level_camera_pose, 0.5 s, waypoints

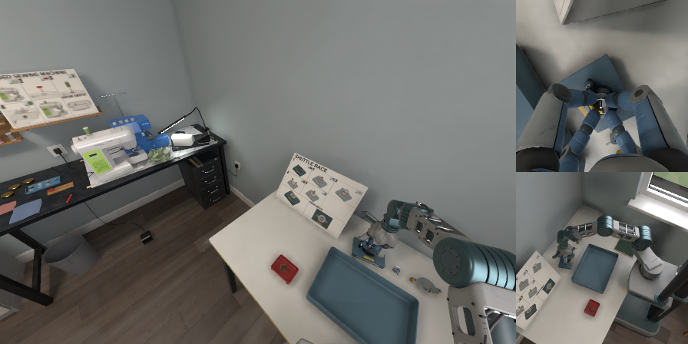R 521 757 403, 0 100 2, 97 0 -23, 25, tips 0 -24 155, 20 0 154, 0 20 154, -17 0 154. Base. Camera 1565, 0 62 78, 100 0 0
R630689351500600502597500477025t500500500i500500500m500500500r500500500 B500500500

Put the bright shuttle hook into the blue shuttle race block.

R631684350500600501597500477060t500483502i522500503m500524503r475500503
